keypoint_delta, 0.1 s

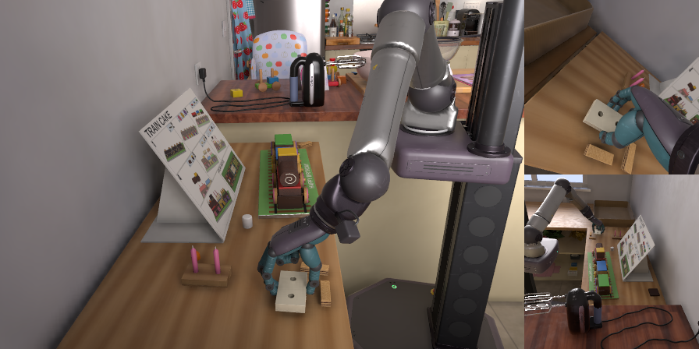R 32 465 562, -1 100 -1, -99 -1 15, 47, tips 15 14 125, 24 76 126, 6 76 126, -10 41 60, -21 40 55. Base. Camera 494, -2 40 92, 100 4 0

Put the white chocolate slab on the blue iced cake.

R495465544482500503511499496t500505499i500498500m500496500r500500500l501500500 B500500500
